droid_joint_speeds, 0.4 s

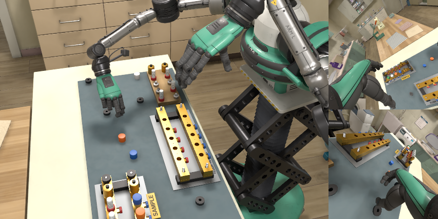R joints 83 36 -89 61 121 -71 -81, 560 -158 61, -1 -1 -100, -12 99 -1, 43, tips 15 18 124, 24 76 125, 6 76 125, -10 40 66, -22 39 60. L joints 102 61 -43 109 82 -112 41, 430 273 472, 0 0 -100, -100 0 0, 96, tips 15 12 123, 21 -106 124, 4 -106 125, -13 -107 122, -28 -104 102. Torso joints 263. Base. Camera 746 889 945, -26 -72 -65, -94 34 0

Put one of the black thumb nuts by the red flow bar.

[-0.01, 0.04, -0.06, -0.21, 0.08, 0.19, 0.11, 0.56, 0.000, 0.000, 0.000, 0.000, 0.000, 0.000, 0.000, 0.000, 0.000, 0.000, 0.000, 0.000, 0.000, 0.000, 0.000, -0.01, 0.01, 0.00, 0.00, 0.00, 0.01, 0.00, 0.00, 0.000, 0.000, 0.000, 0.000, 0.000, 0.000, 0.000, 0.000, 0.000, 0.000, 0.000, 0.000, 0.000, 0.000, 0.000, 0.002, 0.000, 0.000, 0.000]
